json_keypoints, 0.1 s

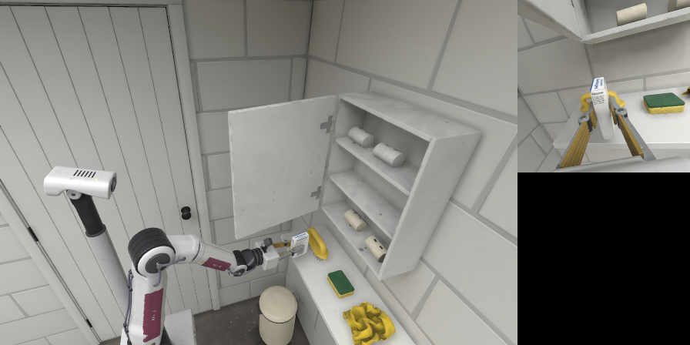R 605 156 1167, 97 16 -16, 17 -99 0, 25. Camera 224 -501 1979, 26 81 -53, 95 -30 1
{"arm": {"points": [487.9, 136.4, 1186.2, 601.0, 178.3, 1167.1, 608.5, 133.8, 1167.0]}}

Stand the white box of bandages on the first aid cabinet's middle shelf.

{"arm": {"points": [487.3, 95.0, 1213.2, 599.0, 139.8, 1194.1, 607.6, 97.6, 1194.0]}}
